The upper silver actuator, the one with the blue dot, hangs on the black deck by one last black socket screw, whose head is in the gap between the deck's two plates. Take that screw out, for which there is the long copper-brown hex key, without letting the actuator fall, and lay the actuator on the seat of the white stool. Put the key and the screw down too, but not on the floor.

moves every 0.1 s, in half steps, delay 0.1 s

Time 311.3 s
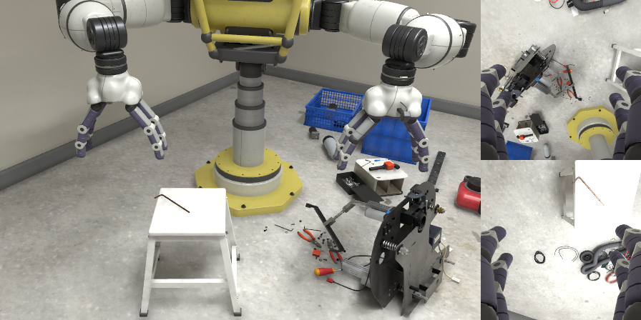C529 R414645522500600500600500499202t529383735i529616735m471616735r471384735e356567625 L605645511500600500400500501202t529617735i529383735m471383735r471617735e680576601

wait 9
R496498501t500501500i500499500m500499500r500501500 L496500501500502500500t500499500i500501500m500501500r500499500
R477488511t500512500i500488500m500488500r500512500 L470496507500512500500t500488500i500512500m500512500r500488500
R453476521 L438492514500526500500r500488500
R426462534t500510499i500489499m500489499r500510499 L402488521500540500500t500490500i500511500m500511500r500489500
R409456542t500506499i500490499m500490499r500510499 L383486524500550500500t500494500i500511500m500511500r500489500
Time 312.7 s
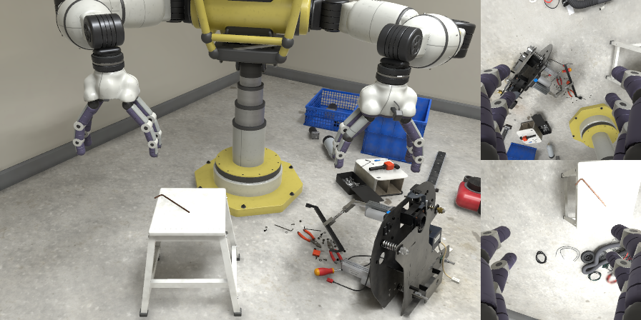C529 R410643524499600500600501499186t529394735i529606735m471606735r471394735e352565627 L600645512500600500400500509187t529606735i529394735m471394735r471606735e678576600

R405454547t500505500i500489500m500489500r500511500 L374488527501552499500t500495500i500511500m500511500r500489500
R402450547t500506500i500488500m500488500r500512500 L371486527500552500500t500495500i500511500m500511500r500489500
R404450545t500507500i500488500m500488500r500512500 L374486527500552500500t500493500i500511500m500511500r500489500e427488457
R404450545t500508500i500488500m500488500r500512500 L376486528500552500500t500492500i500511500m500511500r500489500e427486460
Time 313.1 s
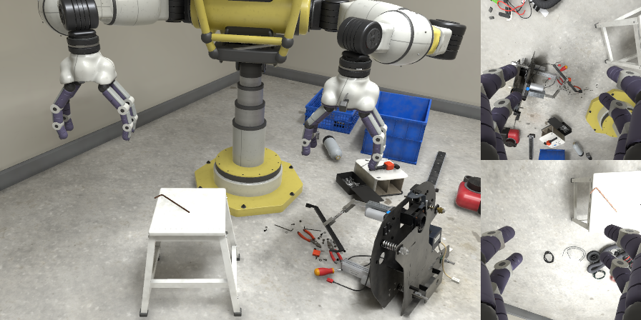C529 R389632534500600499600500499162t529403734i529591735m471591735r471409735e335561642 L572642518500600499413501549164t529598735i529408735m471408735r471592735e661575589

R402450547t500508500i500488500m500488500r500512500 L373484528501554501500t500492500i500511500m500511500r500489500
R402454547t500509500i500488500m500488500r500512500 L376488528501552501500t500492500i500511500m500511500r500489500
R405452544t500509500i500488500m500488500r500512500e460476554 L374488527501552501500t500491500i500511500m500511500r500489500
R407450545t500510500i500488500m500488500r500512500 L373486528501550501500t500491500i500511500m500511500r500489500
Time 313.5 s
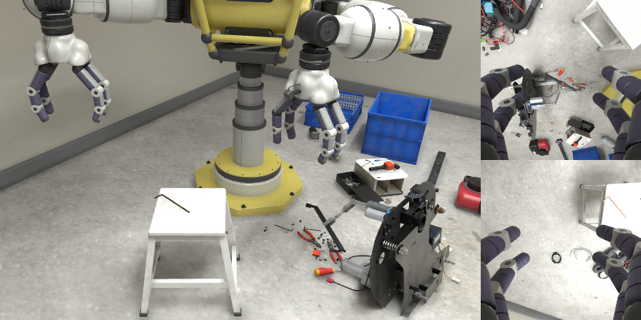C529 R371624542500600499600500499139t529413734i529577734m471577734r471423734e327559651 L549639523501600500434501575142t529588735i529421735m471421735r471579735e648574583

R407450545t500510500i500495500m500495500r500505500 L376486528501550501500t500491500i500512500m500512500r500488500
R404454545t500510500i500495500m500495500r500505500 L374488527500552503500t500490500i500512500m500512500r500488500
R404454545t500510500 L376486528499552501500t500490500i500512500m500512500r500488500
R407452545t500499500i500498500m500498500r500502500 L373486528499552501500t500490500i500512500m500512500r500488500
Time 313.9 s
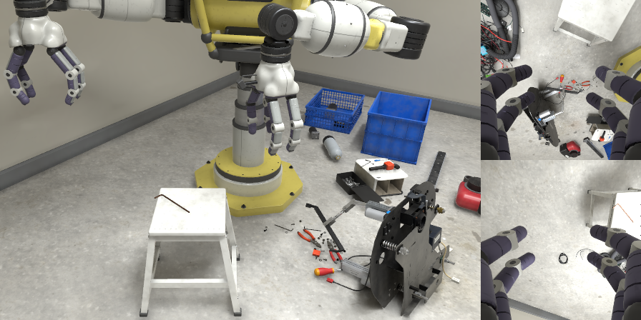C529 R349612553501600499600499499114t529427734i529567734m471567734r471433734e317556665 L520636529501600501471500596111t529574735i529437735m471437735r471563735e623571575

R424460537t500505500i500488499m500488499r500512499 L374486527499552501500t500489500i500512500m500512500r500488500
R443470525t500505500i500499500m500499500r500501500 L373488528500552503500t500489500i500512493m500512493r500488493
R470486513t500510499i500490499m500490499r500510499 L374486527499552501500t500488499i500512485m500512485r500488485
Rt500502500i500506501m500506501r500495501 L373486528497552503500t500488500i500513478m500513478r500487478
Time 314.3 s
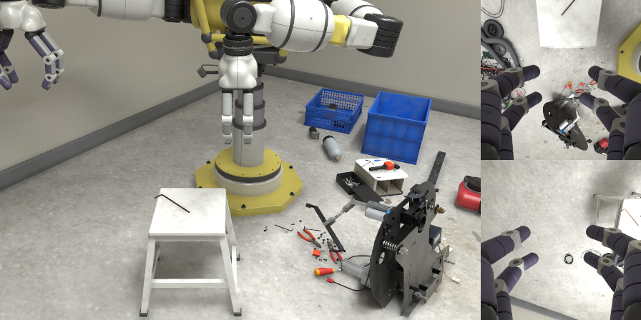C529 R335605560501600499600499499101t529434734i529561734m471561734r471439734e314554672 L494633535501600501509498600081t529560735i529453730m471453730r471547730e599569573

L376486528497552503500t500488494i500511483m500511483r500489483
L376486528497552503500t500488487i500510491m500510491r500490491
Rr500497500 L374486527497552503500t500489482i500510498m500510498r500490498
L376488525497550503500t500489483i500512500m500512500r500489500
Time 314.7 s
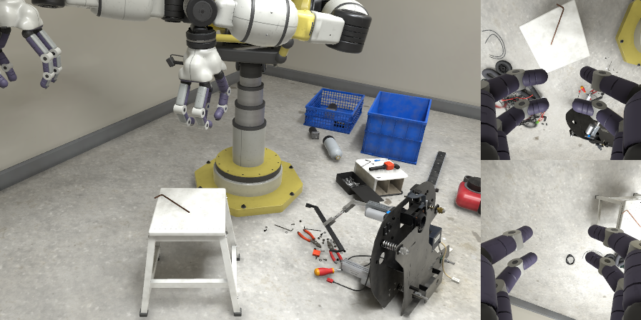C529 R334605560500600500600500499105t529435734i529565735m471565735r471436735e314554671 L468630541501600502546498589049t529543725i529468711m471468711r471532711e574566576

L401490520496540504500t500490489i500505500m500505500r500495500
L425492515496530504500t500492495i500505500m500505500r500495500
L462494507494516503500t500492499
Lt500494500
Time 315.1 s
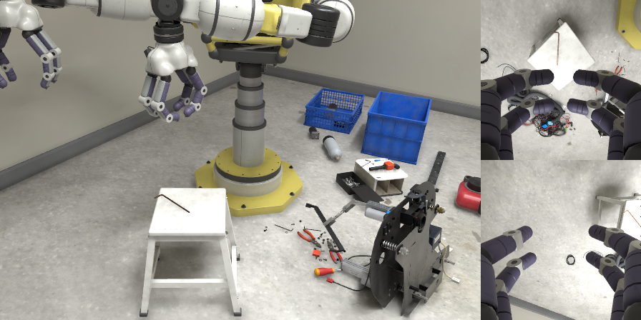C529 R334605560500600500600500499105t529435734i529565735m471565735r471435735e314554671 L449628545501600502568498573028t529530711i529477711m471477711r471523711e558563581

L501500496t500495500
Lt500500499
Lt500498499i500504498m500504498r500496498
R500506500 L501506499i500502499m500502499r500498499
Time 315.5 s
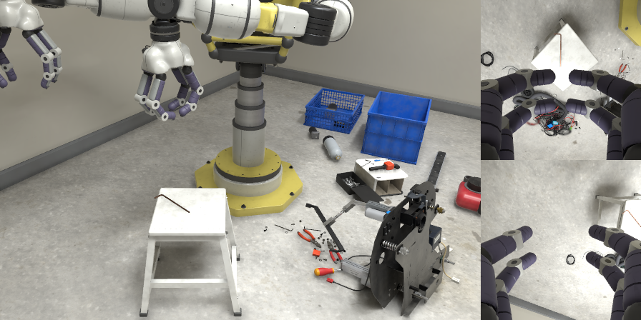C529 R334605560500600500600500499105t529435734i529565735m471565735r471435735e314554671 L448628545501600500569500573021t529525711i529478711m471478711r471522711e559563580

R501514499e499518496 L501514499t500496498i500505497m500505497r500495497e504510496
R500524500e499536493 L500524500t500498501i500498501m500498501r500502501e504520496
R499536499e497550492 L500534500t500499501e504530493
R499540499e497554492 L500538497e503536492
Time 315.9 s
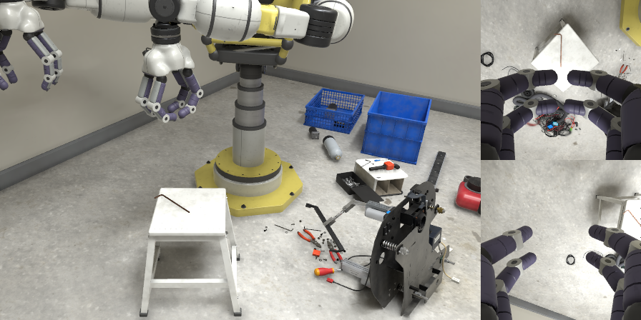C529 R335608560500600500600500499105t529435734i529565735m471565735r471435735e314560670 L448632545500600500568500573015t529522710i529481710m471481710r471519709e560567579

R500548500e496562490 L500548500503500500500e501548490
R499556499e494568492 L500556497i500499500m500499500r500501500e503552489
R500558500503500500500e494566492 L500556500e503552489
R500550500e494558492 L501550501e503546489
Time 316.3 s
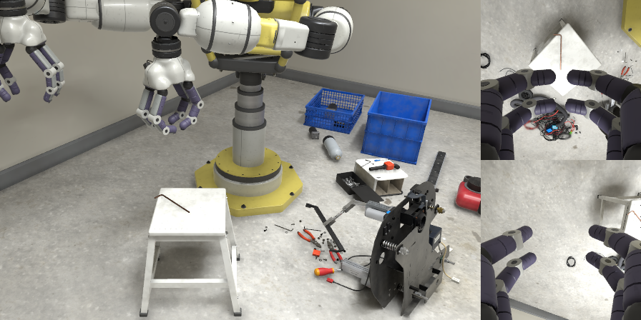C529 R334619560500600500600500499105t529435734i529565735m471565735r471435735e312573669 L449642544500600501568499573018t529522711i529479711m471479711r471521711e560577577

R500546500e496554493 L500544500e503544489
R500544500e494554494 L500542500e501544487
R500546500e493558493 L500546500e501548487
R501546499e494556492 L500546500e501548487
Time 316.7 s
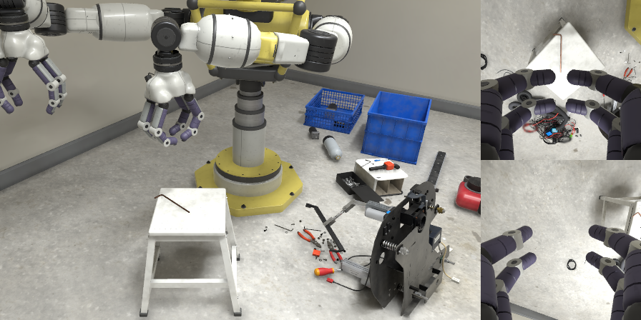C529 R334628560500600500600500499105t529435734i529565735m471565735r471435735e311585668 L449652545500600501568500573018t529522711i529478711m471478711r471522710e561587574

R500544500501500499500e494554492 L499544499e501546487
R500542500e494556492 L500542500e500548486
R500548500e494560492 L500548500e501552484
R501550499e494560492 L500548500e501552484
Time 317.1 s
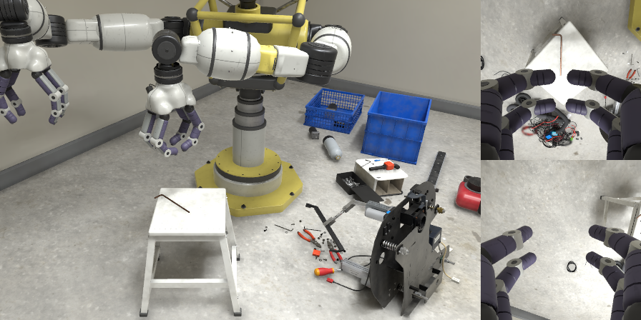C529 R334637560500600501600500499105t529435734i529565735m471565735r471435735e310597667 L448661545500600500568500573018t529522711i529478710m471478711r471522710e562597571

R500544500e494554492 L500542500e500546486
R499540501e494552492 L500538500e500544486
R499546499e494554492 L500546500e501548484
R500546497e494556489 L500548500e500550483
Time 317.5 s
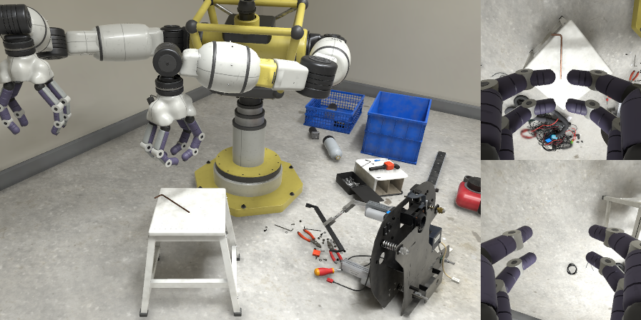C529 R334647560500600501600500499105t529435734i529565735m471565735r471435735e308608665 L448670545500600500568500573018t529522711i529478711m471478711r471522710e562606568

R501544499e494558489 L500546500e500550483
R500544500e494558489 L500544500e500548483
R500546500e493556490 L500546500e500550483
R500550500e493556490 L500548500e499552482
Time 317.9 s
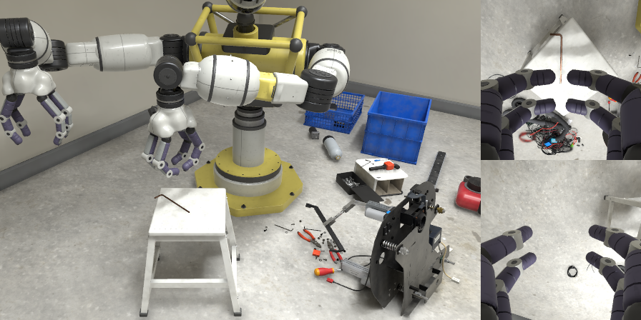C529 R334656559500600500600500499105t529435734i529565735m471565735r471435735e307620664 L449679545500600500568500573018t529522711i529478711m471478711r471522710e563617565

R500546500e492552492 L500544500e499552482
R499542501e493550493 L500542500e499552482
R499544501e492546494 L500542500e499550482
R500546500e492546494 L500546500e499552482
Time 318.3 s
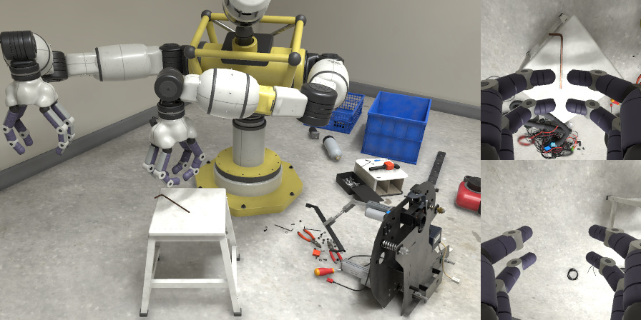C529 R334665559500600501600500499105t529435734i529565735m471565735r471435735e305630663 L448688545500600500568500573018t529522711i529478711m471478711r471522710e563627561

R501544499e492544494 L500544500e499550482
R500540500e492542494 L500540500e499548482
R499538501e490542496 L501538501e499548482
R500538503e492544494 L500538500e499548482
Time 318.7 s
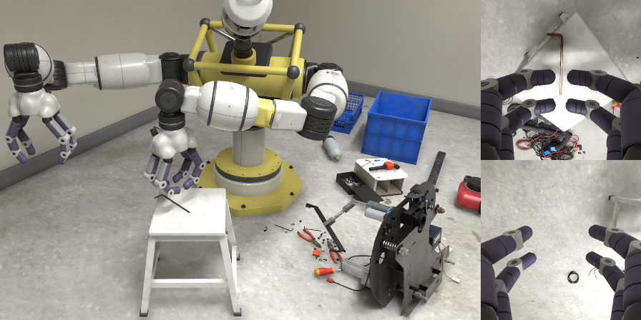C529 R334673559500600501600500499105t529435734i529565735m471565735r471435735e304637662 L448696545500600500568500573018t529522711i529478711m471478711r471522710e563635558

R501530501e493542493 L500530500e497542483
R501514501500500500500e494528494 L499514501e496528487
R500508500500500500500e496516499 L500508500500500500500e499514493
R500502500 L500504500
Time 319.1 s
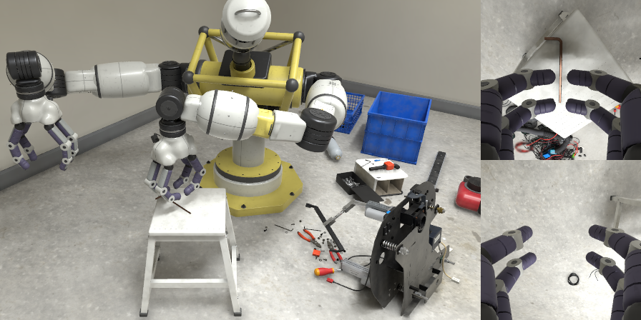C529 R335679560500600500600500499105t529435734i529565735m471565735r471435735e302645661 L449702545500600500568500573018t529522711i529478710m471478711r471522710e564643554

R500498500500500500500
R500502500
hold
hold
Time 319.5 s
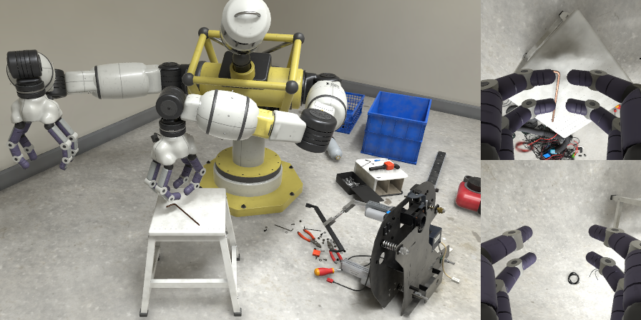C529 R334678560500600500600500499105t529435734i529565735m471565735r471435735e302645661 L448702545500600500568500573018t529522711i529478711m471478711r471522710e563643554

R500500500 L508502489499504499500e510482499
L518506473499506499500e523470497
L530512459500508500500e533478493
L534514455501510501500
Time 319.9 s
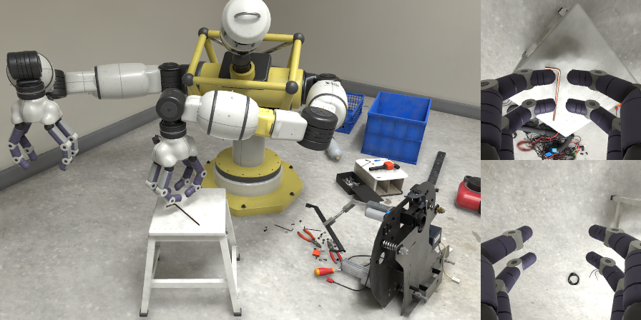C529 R334679560500600500600500499105t529435734i529565735m471565735r471435735e302645661 L451703541501600499570500571018t529522711i529478710m471478711r471522710e567639554

L537516449501510501500
L535514451500510500500
L530512459499508501500
L521510470497506500500
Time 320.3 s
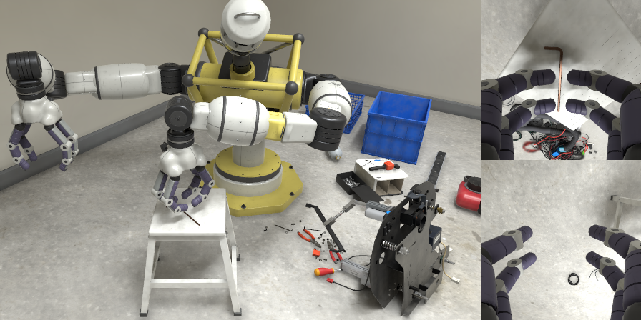C529 R334679560500600500600500499105t529435734i529565735m471565735r471435735e302645661 L458706532500600500576500565018t529522711i529478711m471478711r471522710e573641552

L510506484
hold
L500500500
L500502500500500500500
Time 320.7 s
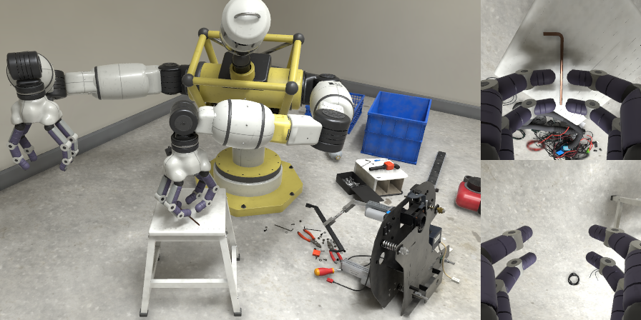C529 R334679560500600500600500499105t529435734i529565735m471565735r471435735e302645661 L460707529500600500577500564018t529522711i529478710m471478711r471522710e574641552

hold
L500504500
L500514503
L500528503
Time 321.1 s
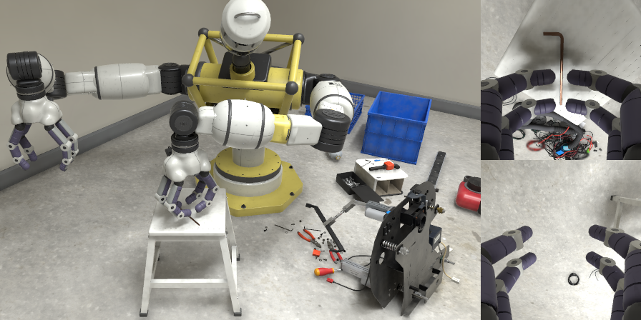C529 R334679560500600500600500499105t529435734i529565735m471565735r471435735e302645661 L460707529500600500577500564018t529522711i529478710m471478711r471522710e574642552

L500532500
L499528499
L500520500
L500518500
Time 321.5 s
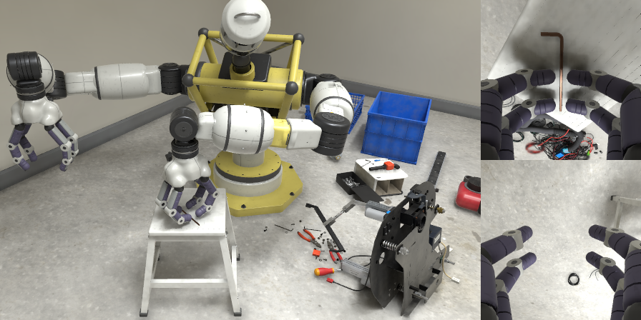C529 R334679560500600500600500499105t529435734i529565735m471565735r471435735e302645661 L460713529500600500577500564018t529522711i529478711m471478711r471522710e575645552

L500512500
L500506500
hold
hold
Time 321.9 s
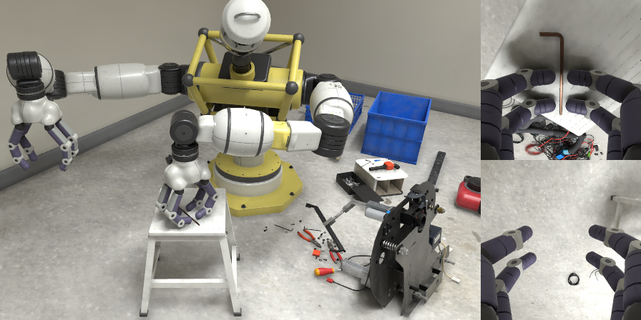C529 R334679560500600500600500499105t529435734i529565735m471565735r471435735e302645661 L460715529500600500577500564018t529522710i529478710m471478710r471522710e575646551

Lt500495500i500505500m500505500r500495500
hold
Lt500495500i500505500m500505500r500495500
Lt500497500i500505500m500505500r500495500
Lt500497500i500505500m500505500r500495500
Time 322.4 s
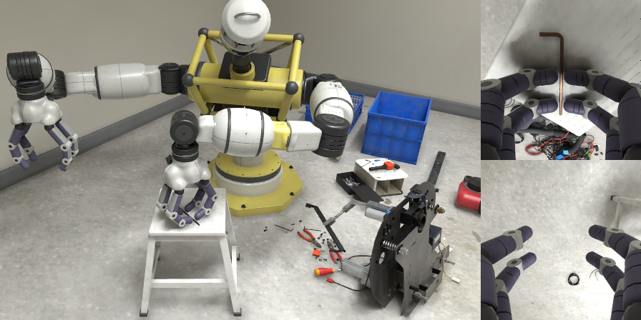C529 R334679560500600500600500499105t529435734i529565735m471565735r471435735e302645661 L460715529500600500577500564007t529516710i529484710m471483710r471517710e575646551

Lt500497500i500505500m500505500r500495500
Lt500496500i500505500m500505500r500495500
Lt500496500
Lt500496500
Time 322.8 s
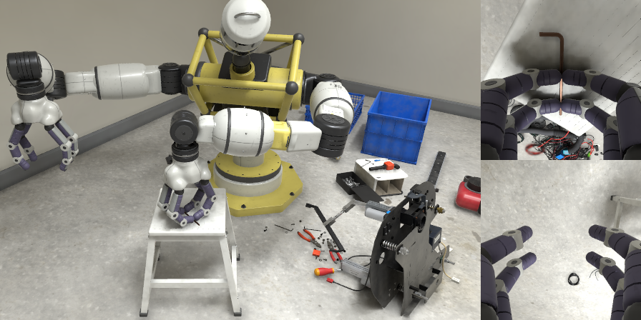C529 R334679560500600500600500499105t529435734i529565735m471565735r471435735e302645661 L460715529500600500577500564000t529512710i529489711m471489711r471511711e575646551

Lt500496497i500508495m500508495r500491495
Lt500491493i500517489m500518489r500482489
Lt500486489i500525483m500525483r500475483
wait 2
L500496500
L501490499
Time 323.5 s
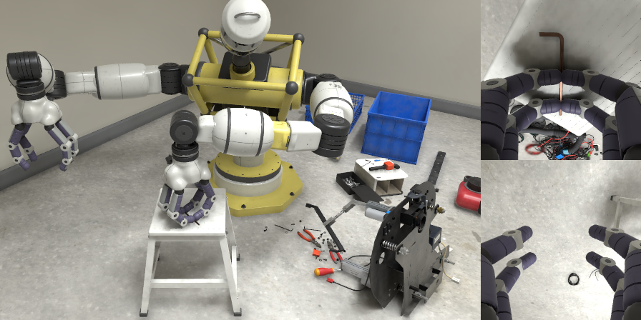C529 R334679560500600500600500499105t529435734i529565735m471565735r471435735e302646661 L460715529500600500577500564000t529511710i529490710m471490710r471511711e575646551

L507480499
L517472494
L533462487
L547454479500496500500
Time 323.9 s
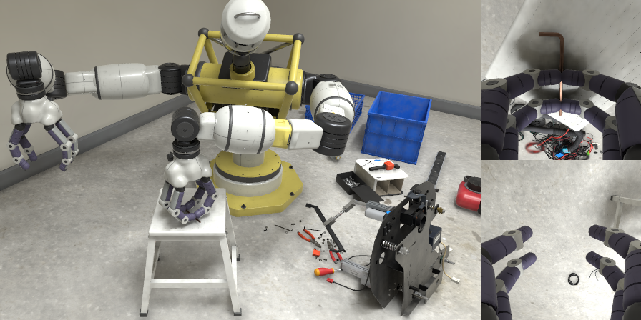C529 R334679560500600500600500499105t529435734i529565735m471565735r471435735e302645661 L462711529500600499577500564000t529511710i529490710m471490710r471511711e576644551

L566448476501482499500
L581446476503464500500
L586458479504440499500
L588468483504420499500e574478500
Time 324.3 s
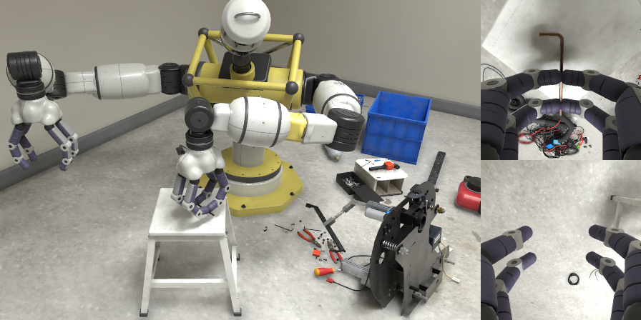C529 R334679560500600500600500499105t529435734i529565735m471565735r471435735e302646661 L476700524499600499565501576000t529511710i529490710m471490710r471511711e591639550

L585478489506408497500e578454507
L586480490506404497500e581450510
L583478490506406500500e578468510
L588484489506404500500e581486510
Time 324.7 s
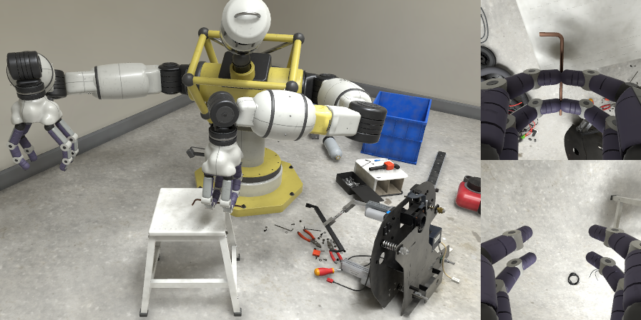C529 R334679560500600500600500499105t529435734i529565735m471565735r471435735e302645662 L493695522499600501506499600000t529511710i529490710m471490710r471511711e608631552

L588482489506406500500e583492513
L586480490506408500500e582488517
L586484490506406503500e585490520
L585484492506406503500e582488523
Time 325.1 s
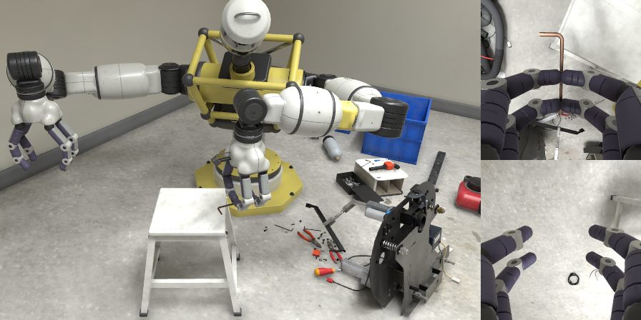C529 R334679560500600500600500499105t529435734i529565735m471565735r471435735e302645661 L511692519497600502442496581000t529511710i529490710m471490710r471511711e626629556

L586486490504406501500e583488527
L585484492504408501500
L586482493503406503500
L585486492503406503500
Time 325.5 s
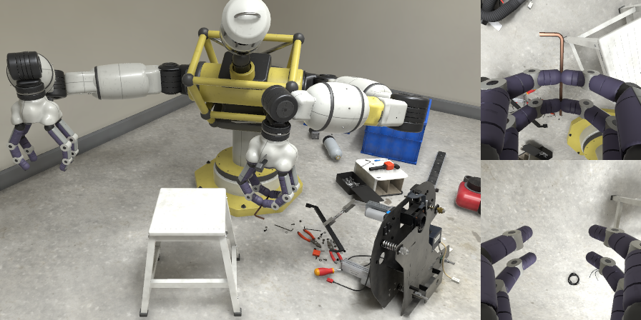C529 R334679560500600500600500499105t529435734i529565735m471565735r471435735e302645661 L526689518493600501406493535000t529511710i529490710m471490710r471511711e640627560

L585490492503406503500e573488537
L583490493501408501500e571484540
L583488493499408501500e566482541
L582490492499408501500
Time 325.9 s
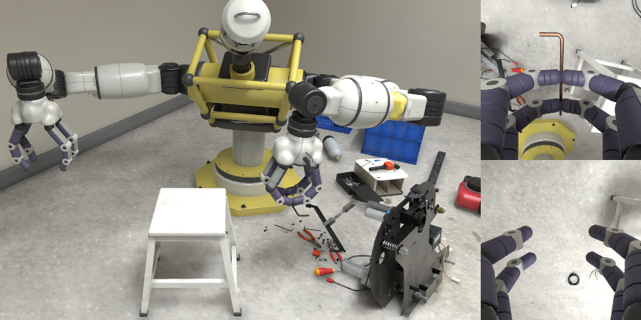C529 R334679560500600500600500499105t529435734i529565735m471565735r471435735e302645661 L546686516491599495409490460000t529511710i529490710m471490710r471511711e660624571

L583492493500406503500
L583492493500408503500
L582494492499408504500e549492538
L582492492499408507500e549492541
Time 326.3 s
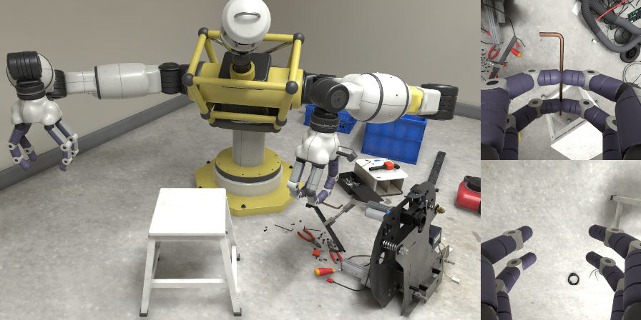C529 R334679560500600500600500499105t529435734i529565735m471565735r471435735e302645661 L561685515493599489447487416000t529511710i529490710m471490710r471511711e669624577

L583494493497408508500e551500542
L583494493496410510500e554506545
L583498493496410510500e551506545
L585500492496412510500e548506545
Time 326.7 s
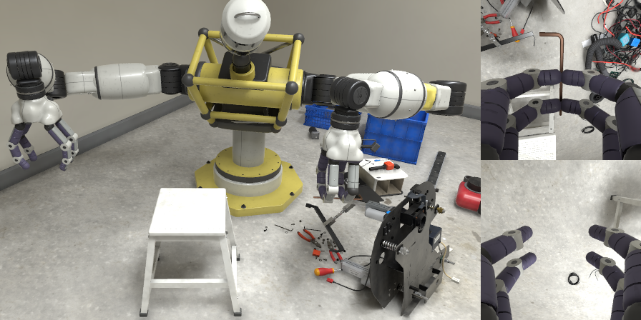C529 R334679560500600500600500499105t529435734i529565735m471565735r471435735e302646661 L580683513496598482519483403000t529511710i529490710m471490710r471511711e683625589

L592498493494422514500e555514555
L599494492489436517500e569536569
L607502492486462520500e583554589
Re500500500 L607506492482486521500e590560610
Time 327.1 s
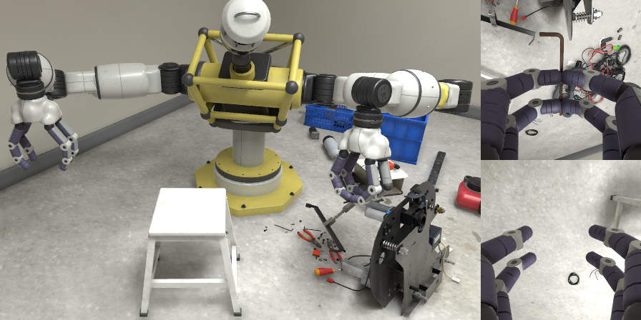C529 R335679560500600500600500499105t529435734i529565735m471565735r471435735e302646661 L599683511496596474567483427000t529511710i529490710m471490710r471511711e697631603

L605500494479498524500e590556630
L593498500473504527500
L581510504473506527500
L572516507470508527500
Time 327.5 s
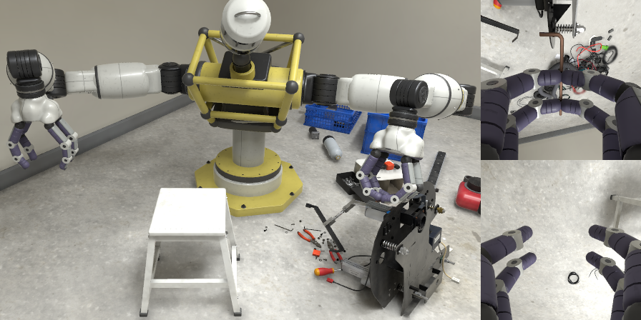C529 R334678560500600500600500499105t529435734i529565735m471565735r471435735e302645662 L619683509480589459571484431000t529511710i529490710m471490710r471511711e714643630

L555508513466508531500
L540510520465508535500
L530516521465508535500
Re501500496 L524522521466510534500e517546641
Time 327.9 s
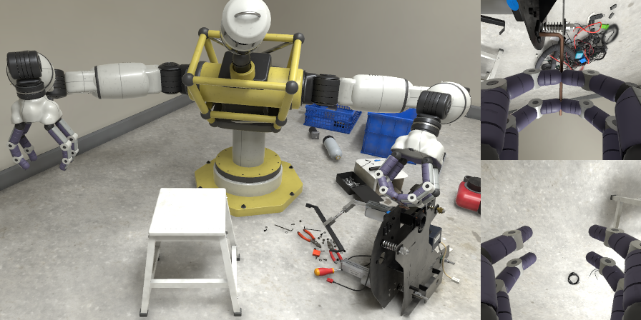C529 R335679560500600500600500499105t529435734i529565735m471565735r471435735e302645662 L628684511463575445571484431000t529511710i529490710m471490710r471511711e721650653

L523528520467508532500e510546626
L517532514475506525500
L513526507486502514500
L506516503494500506500
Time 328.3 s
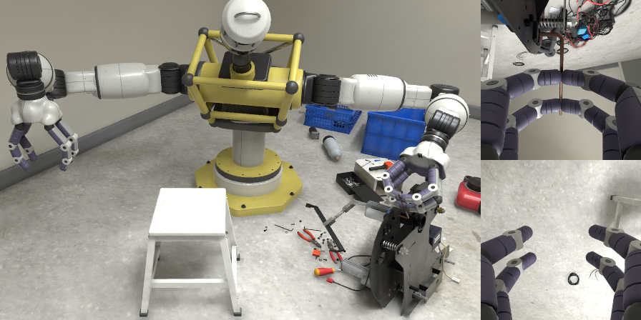C529 R335679560500600500600500499105t529435734i529565735m471565735r471435735e302645661 L631689514447552434570484431000t529511710i529490710m471490710r471511711e723659677

L500508500499500501500
L500502500
L500500500
hold
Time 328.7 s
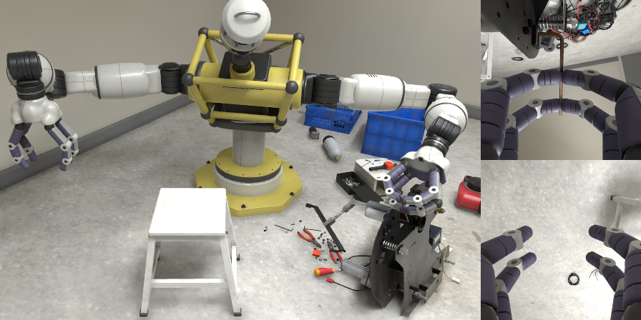C529 R334679560500600500600500499105t529435734i529565735m471565735r471435735e302645661 L632691514445549432571484431000t529511710i529490710m471490710r471511711e723659680

L497502503503502500500
L494506506504506501500
L494508506506510503500
L494508506506510503500
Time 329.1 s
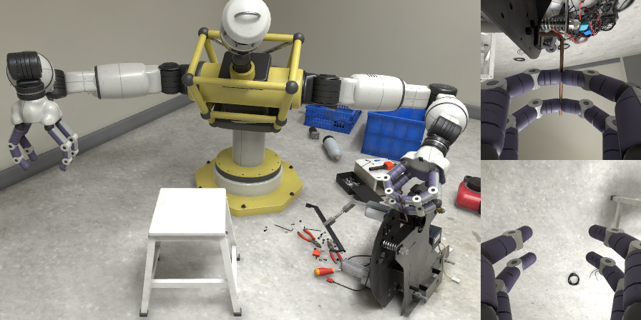C529 R334679560500600500600500499105t529435734i529565735m471565735r471435735e302645661 L631691515443550435569486429000t529511710i529490710m471490710r471511711e723659679

L493506507506508503500
L493502507503506503500
L494500506501504501500
hold
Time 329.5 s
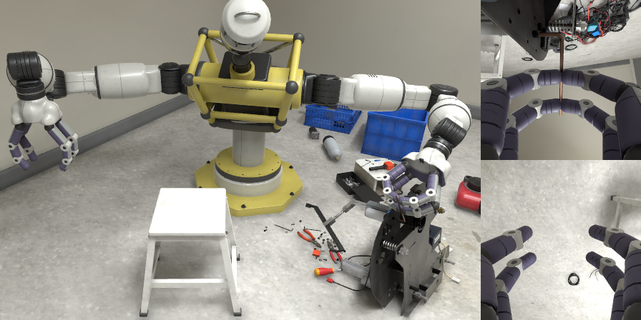C529 R334679560500600500600500499105t529435734i529565735m471565735r471435735e302645661 L630692516439551439566489425000t529511710i529490710m471490710r471511711e723659678

hold
hold
L499500501
L499502501
L499502501
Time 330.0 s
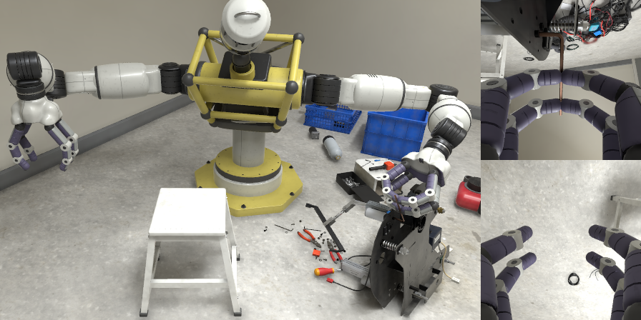C529 R334679560500600500600500499105t529435734i529565735m471565735r471435735e302645661 L629692517438551440565489425000t529511710i529490710m471490710r471511711e723659678

L497502500
hold
L497502500
L497502500500498500500
